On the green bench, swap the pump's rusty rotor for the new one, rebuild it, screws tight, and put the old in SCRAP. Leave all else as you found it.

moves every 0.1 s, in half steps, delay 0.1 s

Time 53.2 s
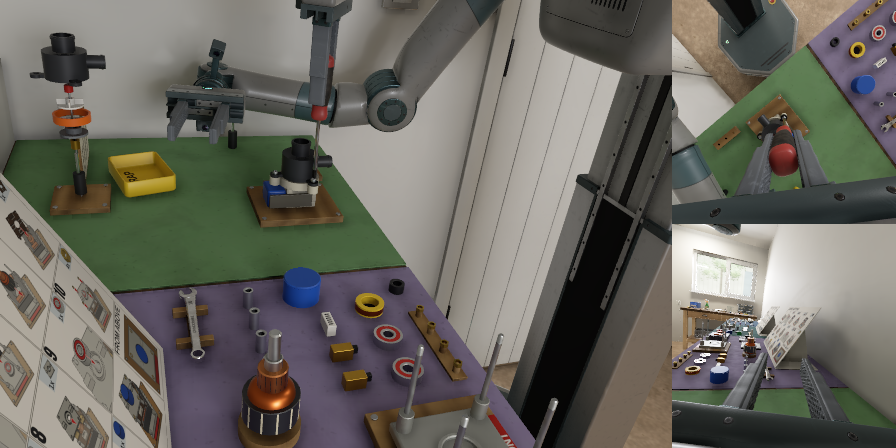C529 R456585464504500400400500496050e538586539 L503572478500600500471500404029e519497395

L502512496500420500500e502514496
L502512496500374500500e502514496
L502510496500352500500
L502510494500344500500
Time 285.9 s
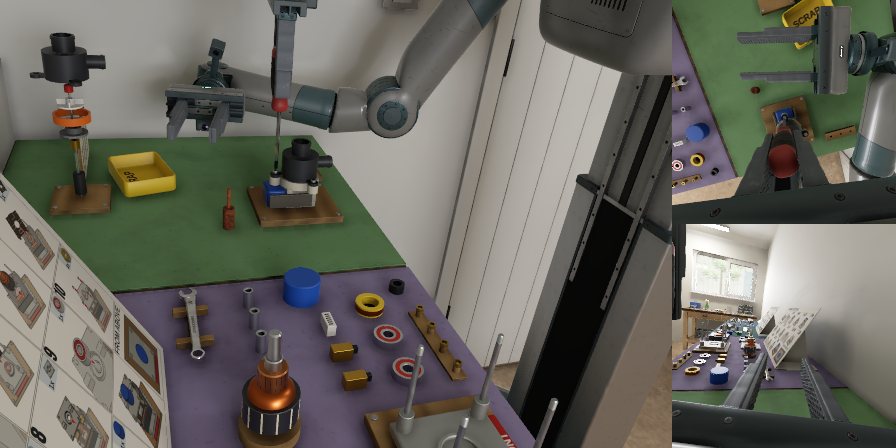C529 R455584464504500400400500496050e539587532 L487572483500600500474500596029e517488405

L503516499502436501500
L503518497502512501500
L504512495502578501500
L504512495500626500500e498520499
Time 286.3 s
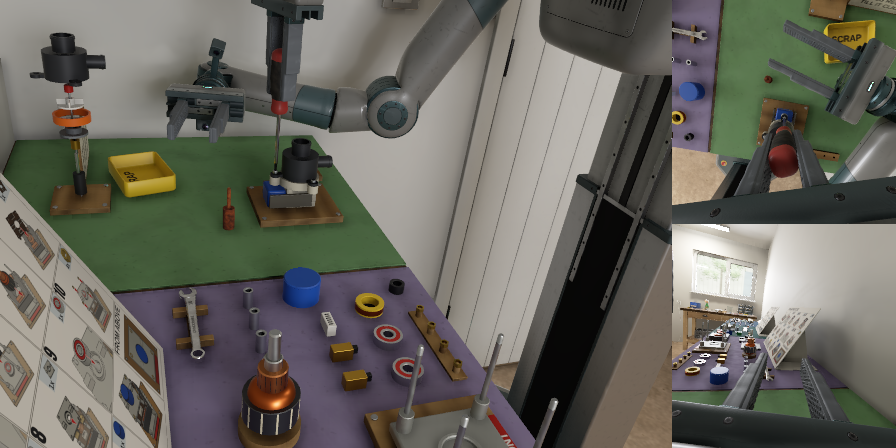C529 R456584464504500400400500496050e539587532 L487573483500600500445500584029e517488405

Re496498498 L502510496500650500500e499516502
L502510496498658499500e500516500
L502510496500660500500e498514504
L502510496500660500500
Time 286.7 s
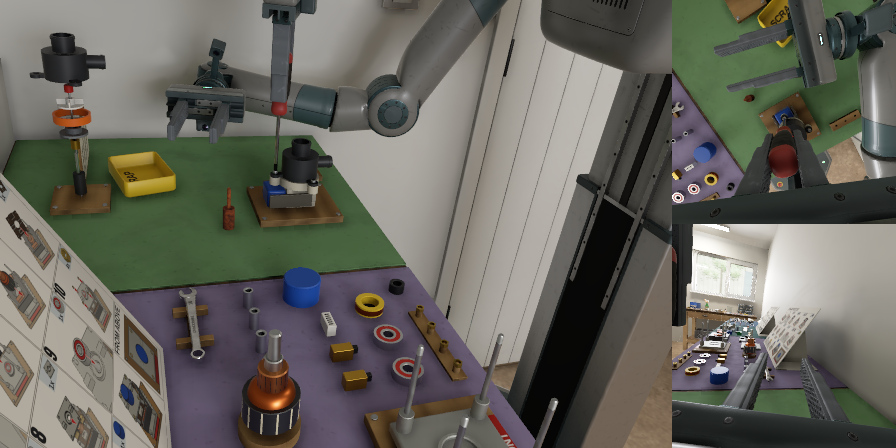C529 R456584464504500400400500496050e539587531 L487573483500600500518500598029e517489405

L501510498500660500500
L501510498500660500500
L503510499500662500500e498518504
L502510501500662500500e500512506
